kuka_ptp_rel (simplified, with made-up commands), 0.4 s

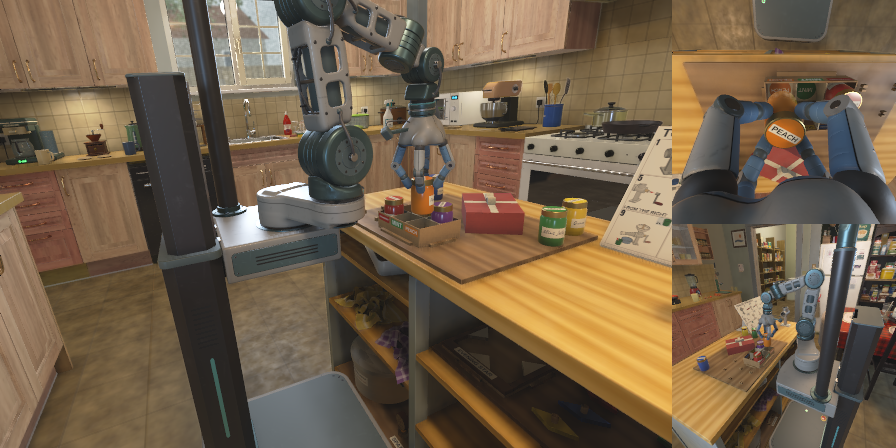R joints 66 -76 -14 133 -5 57 -33, 380 -84 168, 7 7 -100, 67 74 10, 46, tips 0 -33 157, 32 0 157, 0 33 157, -32 0 157. Torso joints 579. Base. Camera -132 -802 365, 34 88 -32, 92 -38 -6

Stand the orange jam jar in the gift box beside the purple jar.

PTP_REL {A1 -0.83, A2 0.72, A3 5.49, A4 6.27, A5 1.16, A6 -11.73, A7 -1.39}
GRIP(31.5)
SET_thumb({thumb_x 0.0, thumb_y -1.0, thumb_z 1.1})
SET_index({index_x -0.1, index_y 1.0, index_z -0.5})
SET_ring({ring_x 0.1, ring_y 1.0, ring_z -0.6})
